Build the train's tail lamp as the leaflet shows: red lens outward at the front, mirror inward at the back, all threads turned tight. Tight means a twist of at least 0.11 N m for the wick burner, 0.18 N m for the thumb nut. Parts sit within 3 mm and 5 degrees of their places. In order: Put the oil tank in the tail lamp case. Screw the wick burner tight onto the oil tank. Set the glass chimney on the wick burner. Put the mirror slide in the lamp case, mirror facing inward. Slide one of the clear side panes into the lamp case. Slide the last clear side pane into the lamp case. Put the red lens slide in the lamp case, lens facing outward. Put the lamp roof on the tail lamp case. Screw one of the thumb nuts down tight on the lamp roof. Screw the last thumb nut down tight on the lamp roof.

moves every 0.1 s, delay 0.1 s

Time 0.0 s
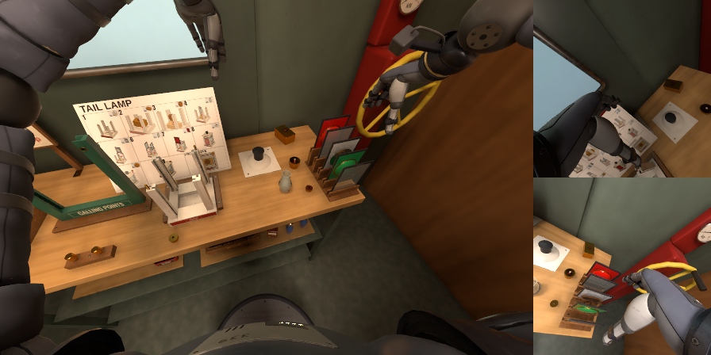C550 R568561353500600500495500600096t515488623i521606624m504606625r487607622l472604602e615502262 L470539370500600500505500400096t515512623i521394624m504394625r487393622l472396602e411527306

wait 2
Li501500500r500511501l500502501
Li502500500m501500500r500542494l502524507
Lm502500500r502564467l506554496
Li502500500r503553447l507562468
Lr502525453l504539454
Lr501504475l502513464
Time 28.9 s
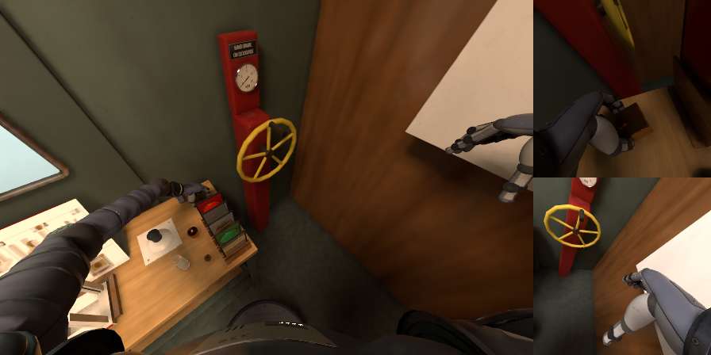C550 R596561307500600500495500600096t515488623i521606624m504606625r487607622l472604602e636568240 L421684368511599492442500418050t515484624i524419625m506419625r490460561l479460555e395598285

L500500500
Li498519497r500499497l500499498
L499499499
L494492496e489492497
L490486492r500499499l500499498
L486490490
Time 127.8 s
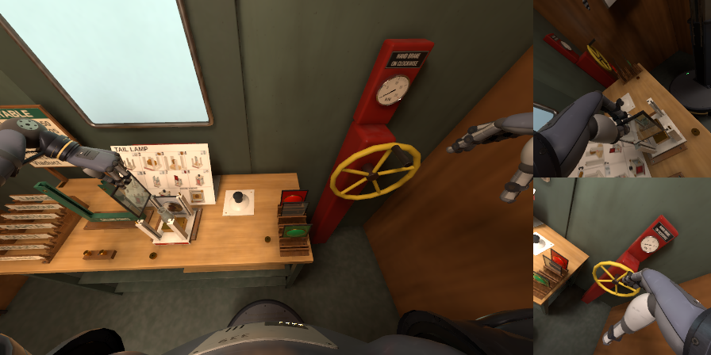C550 R596561307500600500495500600096t515488623i521606624m504606625r487607622l472604602e636568240 L383613339509600500400509497000t515460625i523447626m506446625r490458556l478458551e367566265

hold
L501500499499498501500
L501500497499497502500
L501501496499497502500
L501501497499497502500
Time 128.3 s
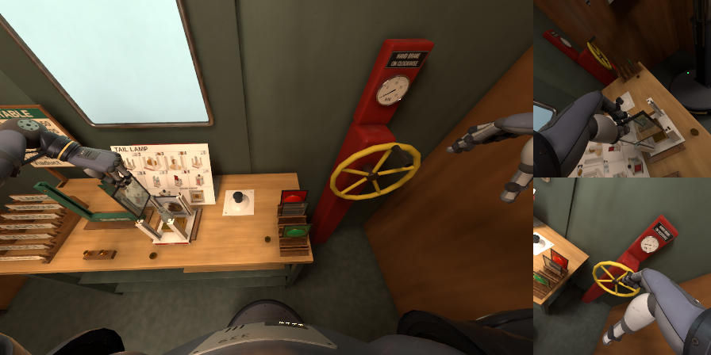C550 R596561307500600500495500600096t515488623i521606624m504606625r487607622l472604602e636567240 L384613338507600500400507494000t515460625i523447626m506446625r490458556l478458551e367566264

L501502498
L500503499
L500503500
hold
Lt504481493r500499500
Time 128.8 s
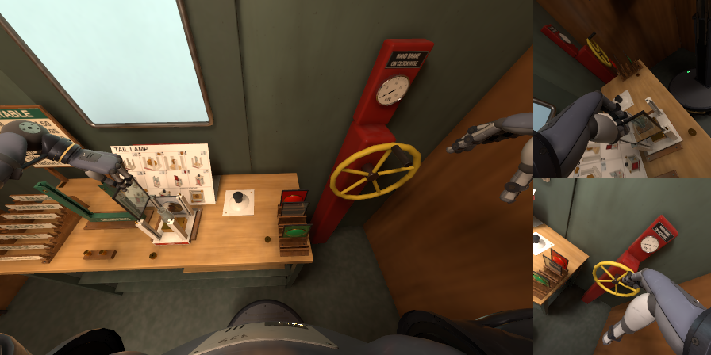C550 R596561307500600500495500600096t515488623i521606624m504606625r487607622l472604602e636568240 L384614338505600499401505492000t515460625i523447626m506446625r490458556l478458551e366566263

hold
hold
hold
hold
hold
hold
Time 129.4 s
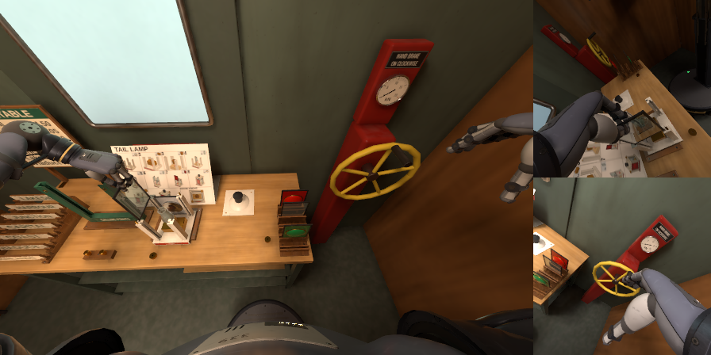C550 R596561307500600500495500600096t515488623i521606624m504606625r487607622l472604602e636568240 L384614338505600499400505492000t515460625i523447626m506446625r490457556l478458551e366566263

hold
hold
L500499499
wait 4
L500500499
L500501499
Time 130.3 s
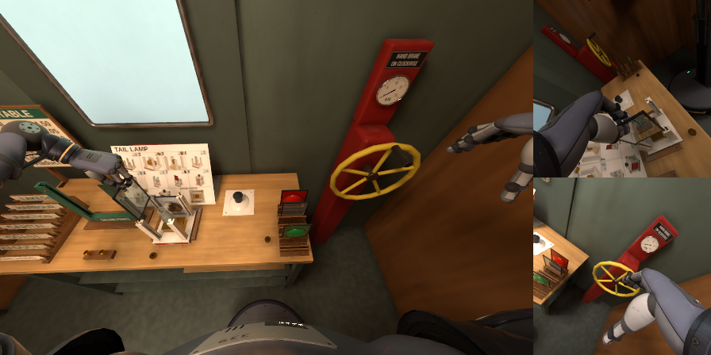C550 R596561307500600500495500600096t515488623i521606624m504606625r487607622l472604602e636568240 L384614338505600499400505492000t515460625i523447626m506446625r490457556l478458551e366566263

L500503499
L500504500
L500504500
L500504500
L501505500
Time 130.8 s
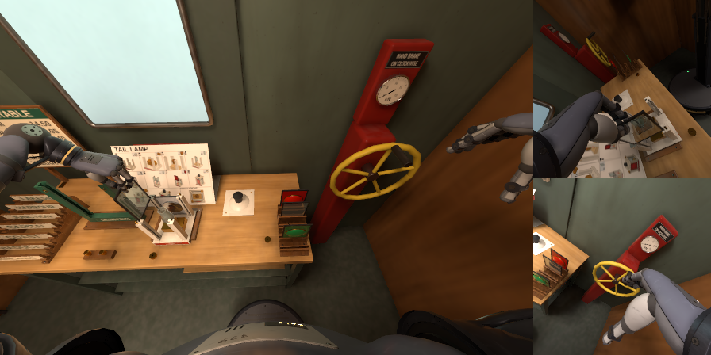C550 R596561307500600500495500600096t515488623i521606624m504606625r487607622l472604602e636568240 L384616337505600499400505492000t515460625i523447626m506446625r490457556l478458551e366566263

L501504500
hold
hold
hold
L500509500
L499520500499501500500
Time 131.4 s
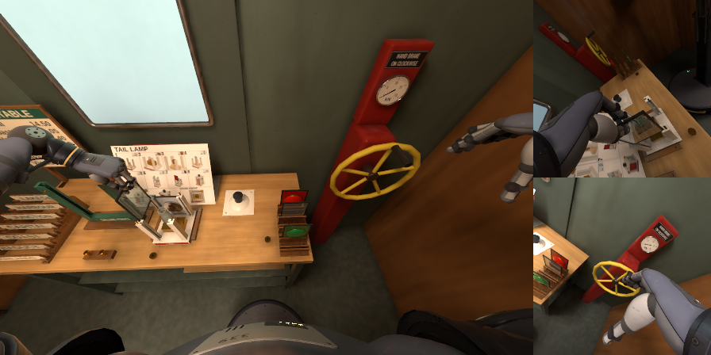C550 R596561307500600500495500600096t515488623i521606624m504606625r487607622l472604602e636568240 L384617337505600499400505492000t515460625i523447626m506446625r490457556l478458551e366567263

L499529500
L500534500500500501500
L501538500500500502500
L500539500500500502500
L500540500500500502500e507513506
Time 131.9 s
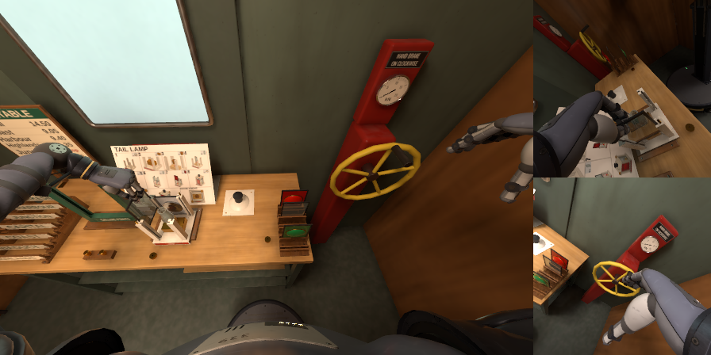C550 R596561307500600500495500600096t515488623i521606624m504606625r487607622l472604602e636568240 L384633337504600498400504492000t515460625i523447626m506446625r490457556l478458551e368573265

L501539500e507511507
L501532500500500501500
L500523500500500501500
L500511500
hold
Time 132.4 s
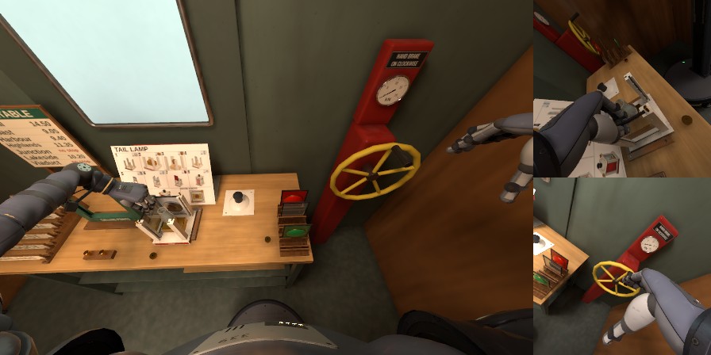C550 R596561307500600500495500600096t515488623i521606624m504606625r487607622l472604602e636568240 L384652337502600497400502492000t515460625i523447626m506446625r490457556l478458551e372579268

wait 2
L500501500t503486495i498509496m500506497
Lt501495499i500503499m500502499
Lt500501500i500499500m500499500
Lt500502500i500498500m500498500
Lt500503500i500497500m500497500
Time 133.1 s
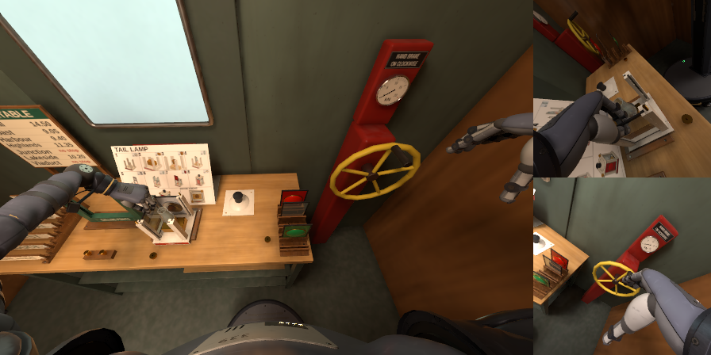C550 R596561307500600500495500600096t515488623i521606624m504606625r487607622l472604602e636568240 L383652338502600498400501492001t515462625i524446626m506445625r490457556l478458551e372579269

L500501500t500504500i500496500m500496500
Lt500508499i500491500m500492500r500502503l500501504
Lt500506499i500493500m500494500r500501503l500501503
Lr500502506l501502506
Ll500501503
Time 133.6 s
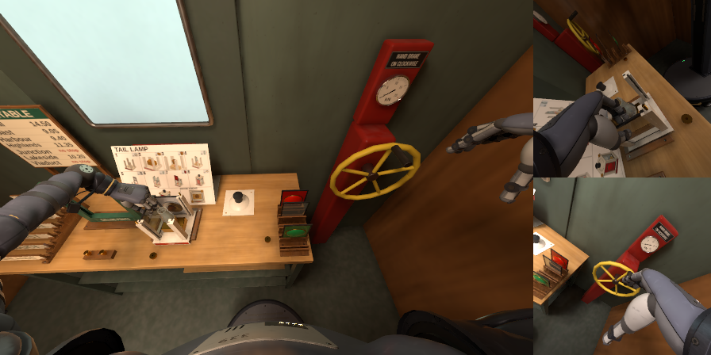C550 R596561307500600500495500600096t515488623i521606624m504606625r487607622l472604602e636568240 L384653338502600498400501492017t515469624i523437626m507437625r490458559l478459553e372579269

hold
Lr500500502l500500502
L500497500t500501500i500499499m500499500r500500502
L501484500500499500500r500500502
L505471500501497500500i500499500r500500502l501500502
L521469500501491500500
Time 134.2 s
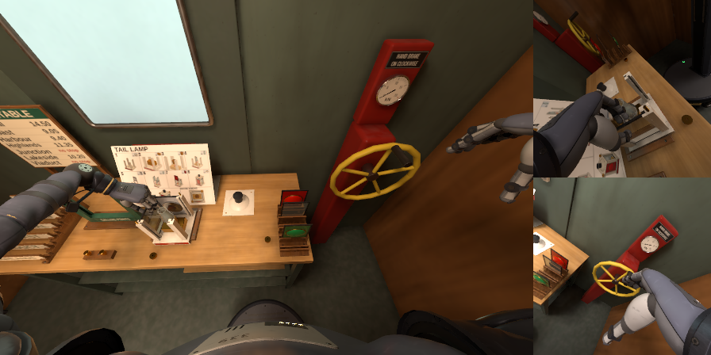C550 R596561307500600500495500600096t515488623i521606624m504606625r487607622l472604602e636568240 L384650338502600498400502492019t515470624i523436625m507436625r490459564l478460558e371578268

L539474501501486500500
L550483501501485500500r500501501
L554490501501484499500
L555494502500484499500e497494495
L555494502500484499500
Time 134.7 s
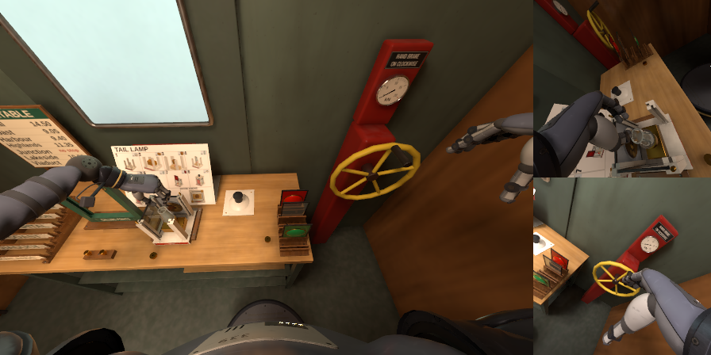C550 R596561307500600500495500600096t515488623i521606624m504606625r487607622l472604602e636568240 L404638338501600500405501469020t515470624i524435626m507436625r490460566l479461559e366573259

L554494502501484499500
L555495501501484499500
L555495502501484499500
L555495502501483499500
L555495502501483499500
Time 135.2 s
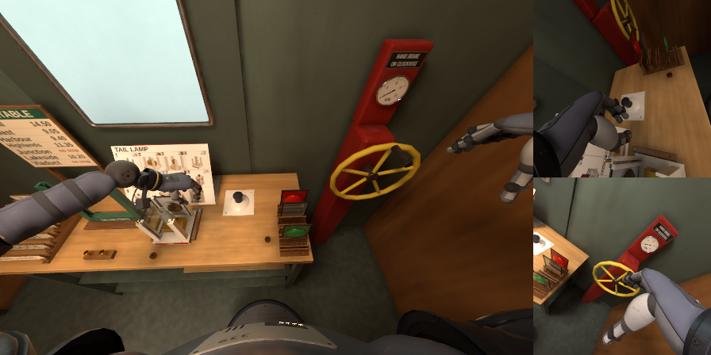C550 R596561307500600500495500600096t515488623i521606624m504606625r487607622l472604602e636568240 L433636339502600501418502443020t515470624i524435626m507436625r490460566l479461559e368574263

L554495501501484499500
L554495502501484499500
L554494502501483499500
L554494503501483500500e535524534
L554495502501483500500e541523536
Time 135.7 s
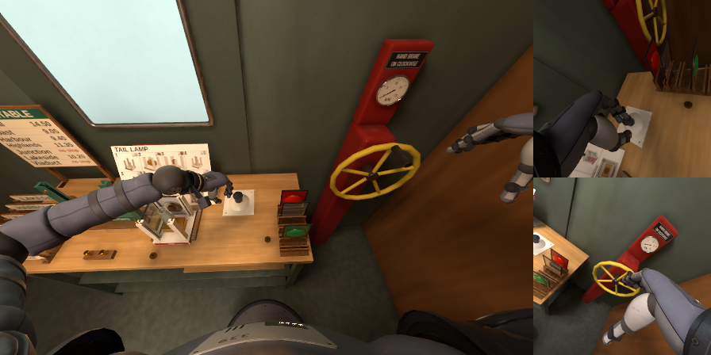C550 R596561307500600500495500600096t515488623i521606624m504606625r487607622l472604602e636568240 L463633340503600504438504421020t515470624i524436626m507436625r490460566l479461559e379584277

L555495502501483500500
L555495502501484499500
L554494502501484499500
L554495501501484500500
L555497501501484500500e566511522
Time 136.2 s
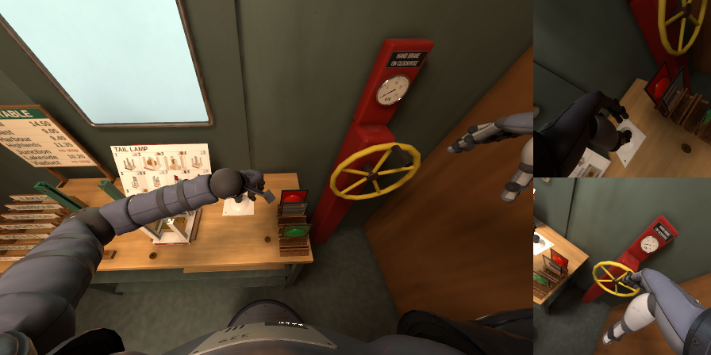C550 R596560307500600500495500600096t515488623i521606624m504606625r487607622l472604602e636567240 L492630342502600506465506407020t515470624i524436626m507436625r490460566l479461559e405596295

L555500501501484500500e567507517
L554505502501484500500e566506510
L550512501501485500500e562506503
L536519501501487500500e546507497
L521523500501490500500e528504497
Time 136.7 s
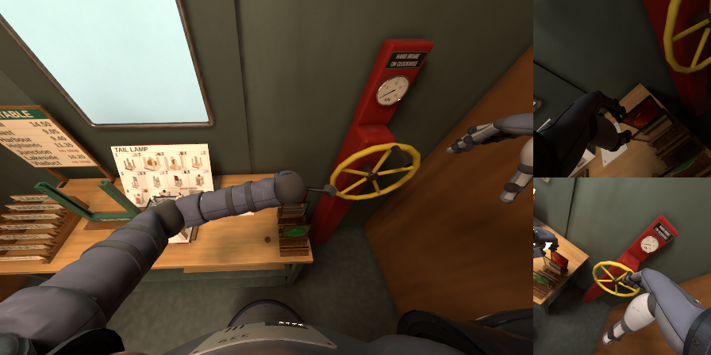C550 R596561307500600500495500600096t515488623i521606624m504606625r487607622l472604602e636568240 L521632343500600507494507400020t515470624i524436626m507436625r490460566l479461559e440601302

L508515500501495499500e512501499
L502505500e503499500
hold
L499500500500500500500
L499501499
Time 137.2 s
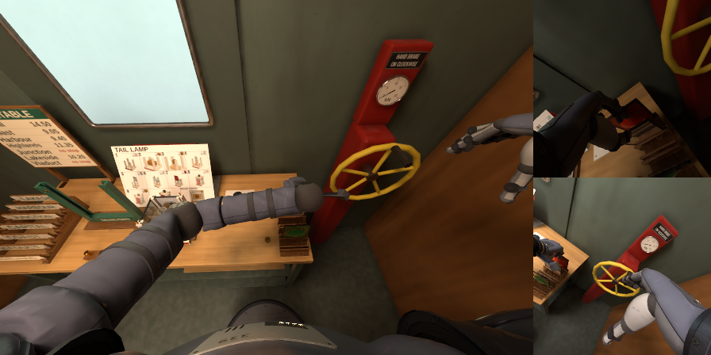C550 R596561307500600500495500600096t515488623i521606624m504606625r487607622l472604602e636568240 L527639343500600508503508400020t515470624i524436626m507436625r490460566l479461559e448601301

L499506495e497498502
L498511492t500497500i500504500m500504500e496496504
L498514494i500502500m500501500e497499501
L499514497t501492498i500505499m500504499r500499498l500500498e499503498
L500509499t500501500i500501500m500501500r500499500l500501500
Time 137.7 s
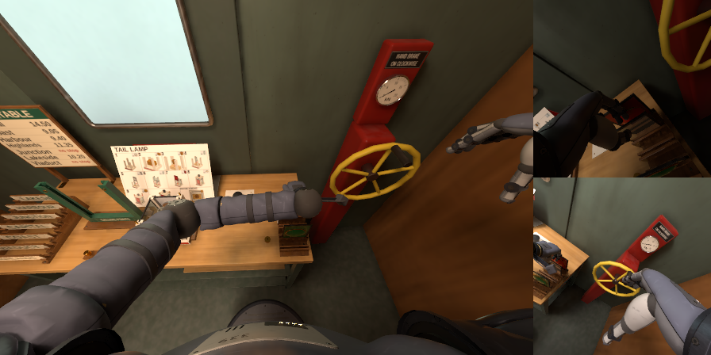C550 R596561307500600500495500600096t515488623i521606624m504606625r487607622l472604602e636568240 L526643341499600508504508400016t515469624i524438626m507438625r490460566l479461559e447601302

L500503500t501495499i500504499m500504499r500500499l500500499
Lt500502501i500500501m500501500r500500501l500500501
Lt500498500i500502500m500501500
Lt499501501i500502500m500502501
Lt499498501i500506500m500504501
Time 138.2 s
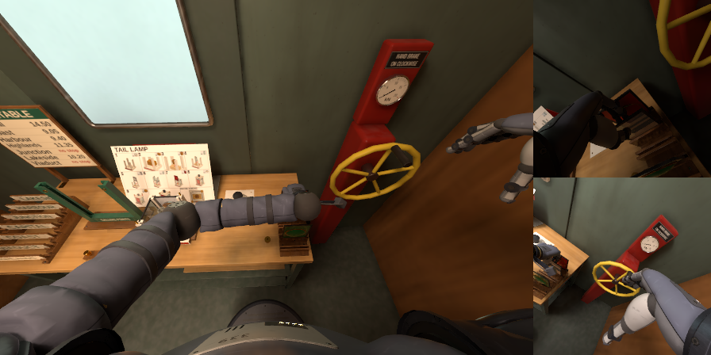C550 R596561307500600500495500600096t515488623i521606624m504606625r487607622l472604602e636568240 L526645340499600508504508400010t515465624i524441626m507441625r490460566l478461559e447601302

L500500500t500497501
Lt500496500i500500499m500501500
Lt500495500i500499499
Lt500495500
Lt500495500
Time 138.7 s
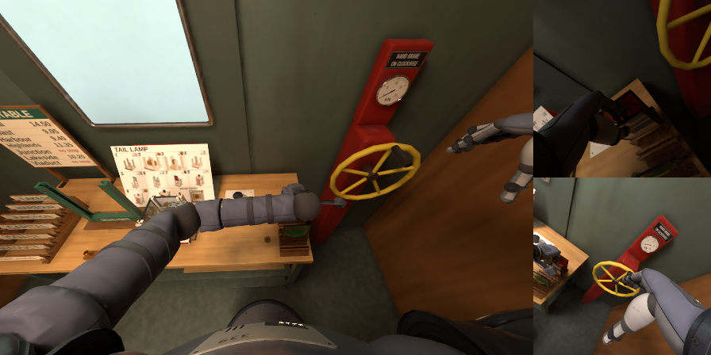C550 R596561307500600500495500600096t515488623i521606624m504606625r487607622l472604602e636568240 L526645340499600508504508400004t515461625i524442625m507443626r490460566l478461559e447601302

Lt500496498i499502499m500503498
Lt501490496i499506498m499507497r500500498l501500498
Lt502485493i498509497m499510495r500500497
Lt502484493m499510496l501499497
Lr500500497
L500497499r500500497l501500498
L500484499l500500498
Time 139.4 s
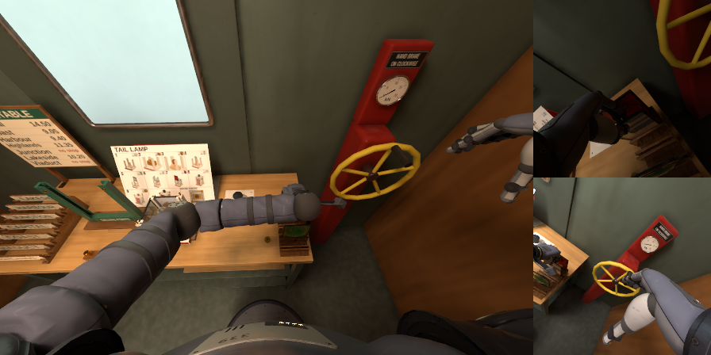C550 R596561307500600500495500600096t515488623i521606624m504606625r487607622l472604602e636568240 L526645340499600508503508400000t515458624i523444625m506444625r490459562l479460556e447601302

L497470500501501500500r500500497l500500498
L485465500500507500500
L471468500500514500500r500499497l500499498e458484509
L459475500500518500500e442483505
L452482499500519500500e436485497
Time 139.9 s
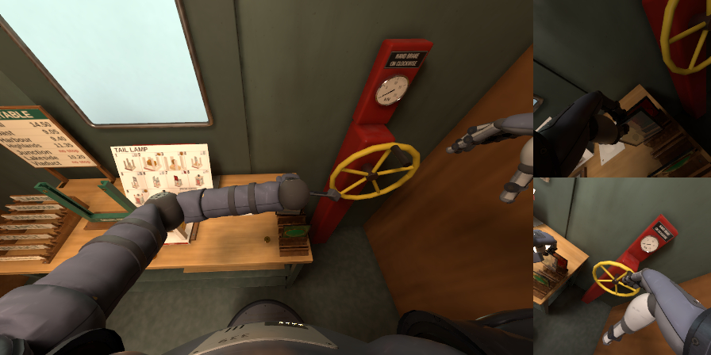C550 R596561307500600500495500600096t515488623i521606624m504606625r487607622l472604602e636568240 L518630340501600509490509401000t515458623i523444625m506444625r490459559l478459553e437597305

L450487499500519500500t501485494i499508497r500499498l500499498e434486490
L451489498500519500500e435484484
L451489499499518500500e437481479
L451489499499518500500r499499499e441478474
L451490499500519500500e445476470
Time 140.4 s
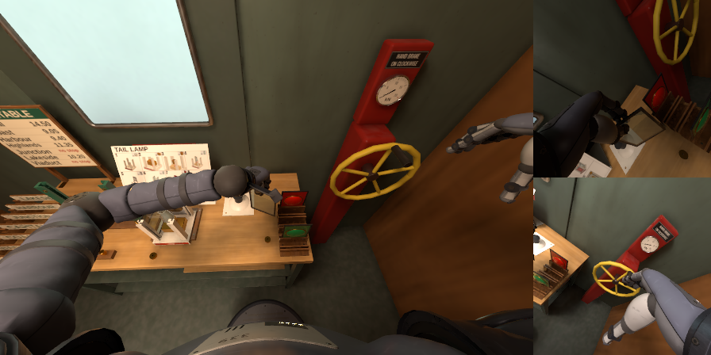C550 R596561307500600500495500600096t515488623i521606624m504606625r487607622l472604602e636568240 L492624340504600508456509411000t515458624i524444625m506444625r490458556l478458551e403588299

L451490499500519500500e450474468
L451490499499518500500e455473466
L451490499499518500500e462473466
L451490500500519500500
L451490499500519500500
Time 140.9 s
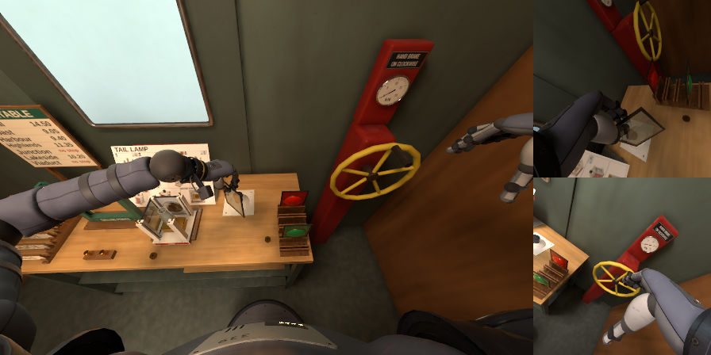C550 R596561307500600500495500600096t515488623i521606624m504606625r487607622l472604602e636568240 L466618339506600506428509431000t515458624i524444625m506444625r489458556l478458551e378574281

L451490499500519500500
L451490499500519500500
L452490499500519500500
L452490499499519500500
L452490499499519500500
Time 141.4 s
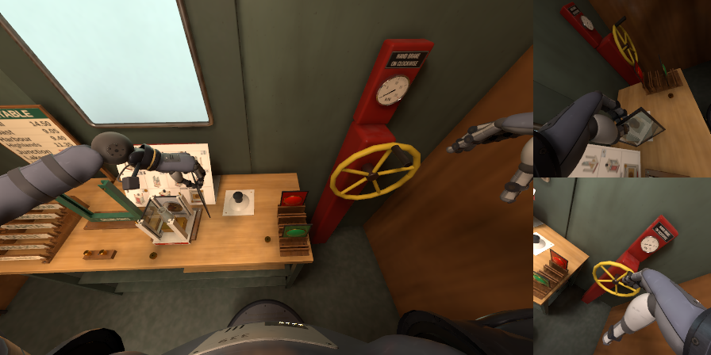C550 R596560307500600500495500600096t515488623i521606624m504606625r487607622l472604602e636567240 L439613339508600504409509459000t515458624i524444625m506444625r489458556l478458551e367566266

L452490499500520500500
L453492498500520501500
L455495498500518501500e501497504
L468506499499513500500e502500505
L483515500499508500500e502502504
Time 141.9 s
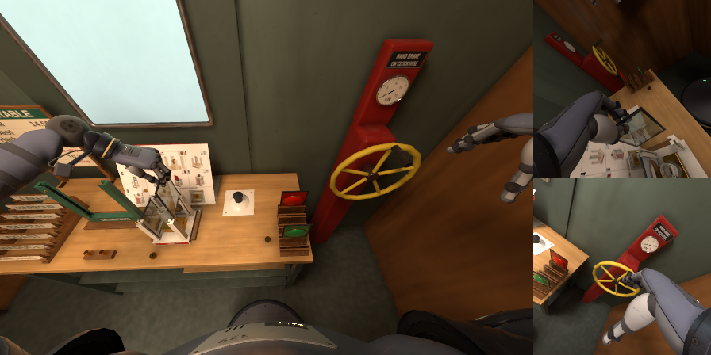C550 R596561307500600500495500600096t515488623i521606624m504606625r487607622l472604602e636568240 L414609338509600501401510491000t515458624i524444625m506444625r489458556l478458551e366564263

L494513500500504501500e502504504
Le501502502
hold
hold
L501500500500502500500
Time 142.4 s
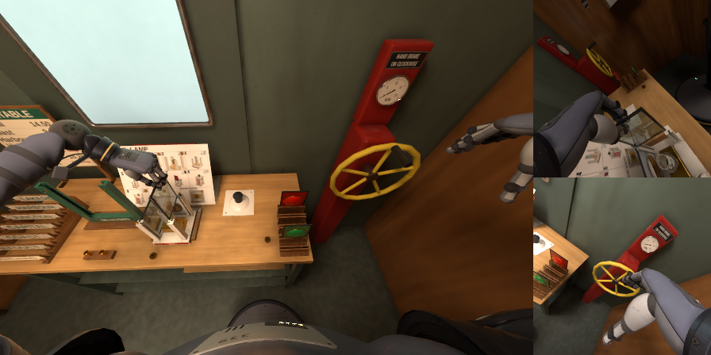C550 R596561307500600500495500600096t515488623i521606624m504606625r487607622l472604602e636568240 L412613338509600501400509496000t515458624i524444625m506444625r489458556l478458551e366566264

L501501502500503499500
L500503502
L500505501
hold
hold
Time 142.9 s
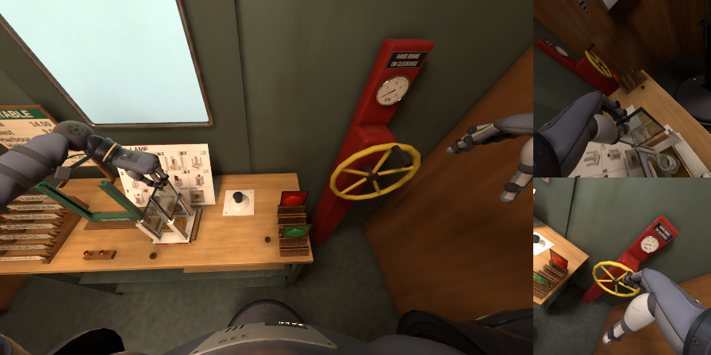C550 R596561307500600500495500600096t515488623i521606624m504606625r487607622l472604602e636568240 L412615338510600500400510499000t515458624i524444625m506444625r489458556l478458551e367566265

hold
hold
hold
hold
Lt500486495i498508497
hold
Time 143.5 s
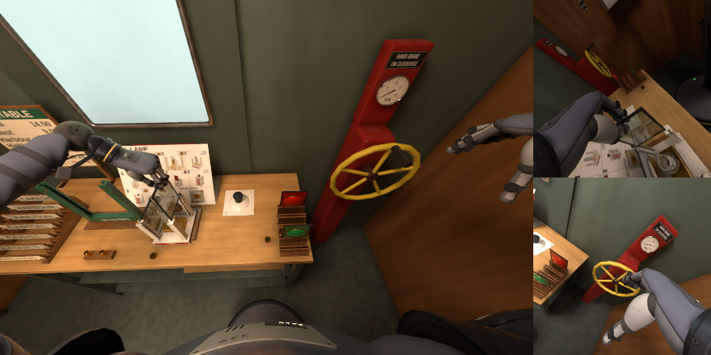C550 R596561307500600500495500600096t515488623i521606624m504606625r487607622l472604602e636568240 L412615338510600500400510499000t515458624i524444625m506444625r489458556l478458551e367566265

hold
hold
L500500501
L501501501
L501503500
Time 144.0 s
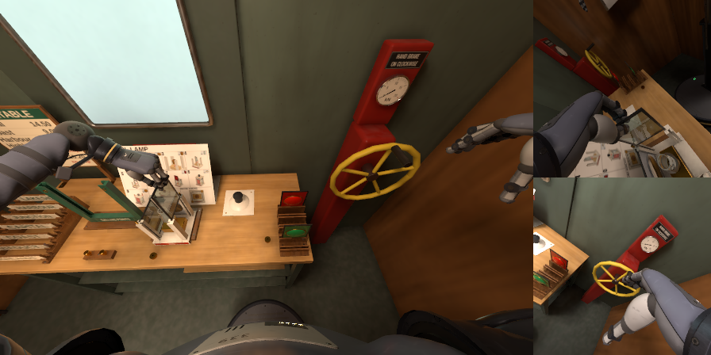C550 R596561307500600500495500600096t515488623i521606624m504606625r487607622l472604602e636568240 L412615339510600500400510499000t515458624i524444625m506445625r489458556l478458551e367566266

L500504499
L500505499
L500506500
L499499500
L499499500
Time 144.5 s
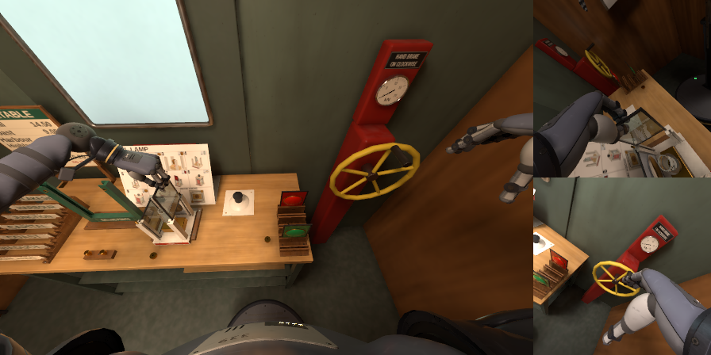C549 R596561307500600500495500600096t515488623i521606624m504606625r487607622l472604602e636568240 L412616339510599501401510499000t514458624i523444625m506445625r489458556l478458551e367567266

hold
hold
hold
hold
L500498499
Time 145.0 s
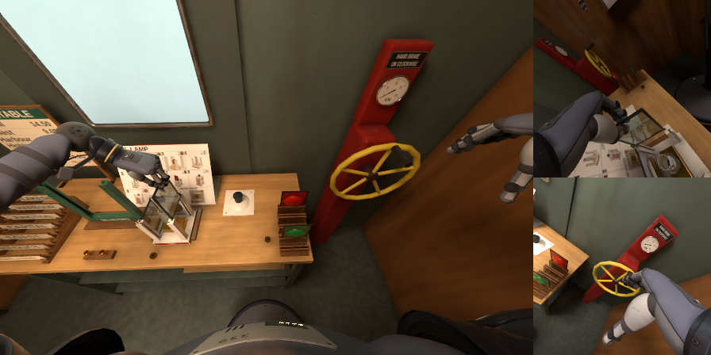C550 R596561307500600500495500600096t515488623i521606624m504606625r487607622l472604602e636568240 L412615339510600501400510499000t514458624i523444625m506444625r489458556l478458551e367567266

L500497499499500499500
hold
L500499500500500500500
hold
L500499500
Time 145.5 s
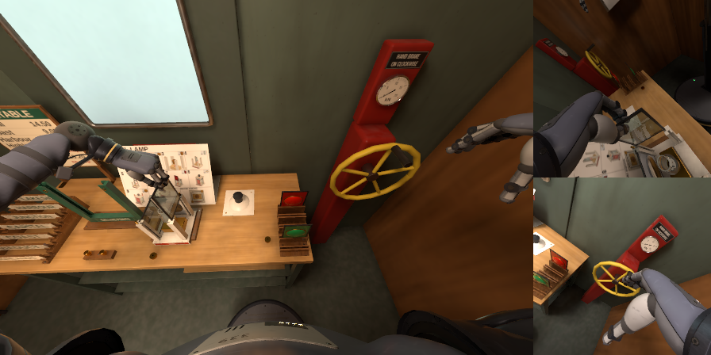C550 R596561307500600500495500600096t515488623i521606624m504606625r487607622l472604602e636568240 L412615338510599500401510499000t514458624i523444625m506444625r489458556l478458551e367567266

hold
hold
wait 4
L500500500501499501500
L500500500501499502500
hold
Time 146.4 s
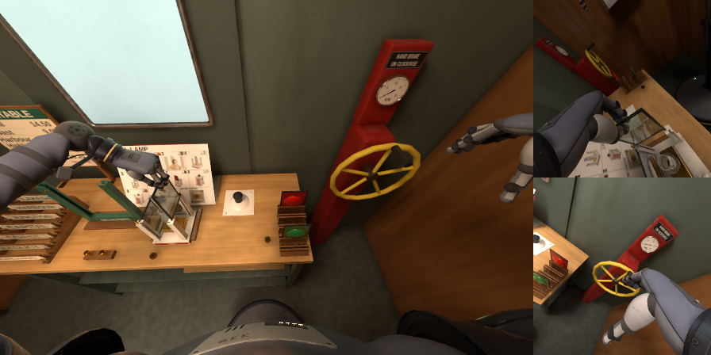C550 R596561307500600500495500600096t515488623i521606624m504606625r487607622l472604602e636568240 L412615339509600501400509498000t514458624i523444625m506444625r489458556l478458551e367567265

L500499500
hold
hold
hold
hold
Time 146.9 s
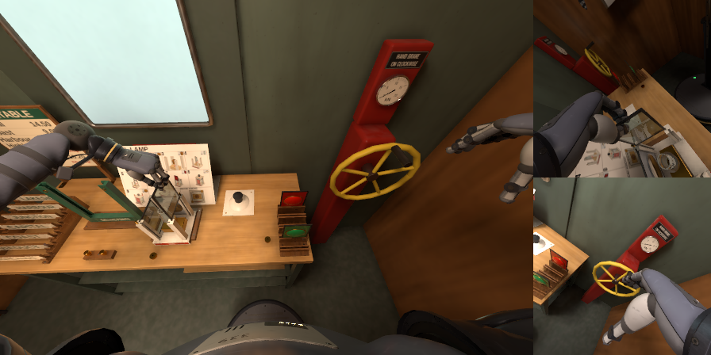C550 R596561307500600500495500600096t515488623i521606624m504606625r487607622l472604602e636568240 L412615339509600501400509498000t514458624i523444625m506444625r489458556l478458551e367566265

hold
hold
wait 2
L500500500500499500500
L500500499
L499501499
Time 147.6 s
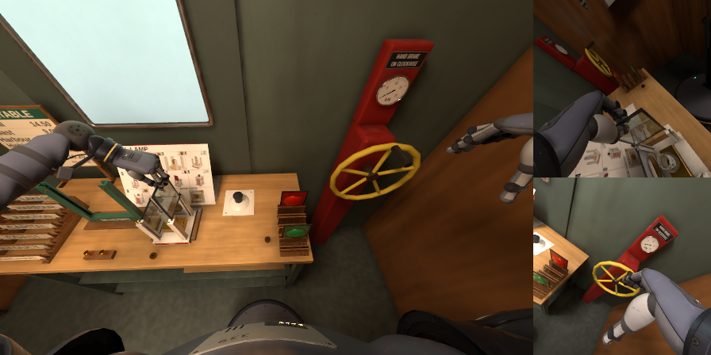C550 R596561307500600500495500600096t515488623i521606624m504606625r487607622l472604602e636568240 L412615339509600501400509497000t514458624i523444625m506444625r489458556l478458551e367566265

L499502499
L500504500
L500505500
L500505500
L500504500
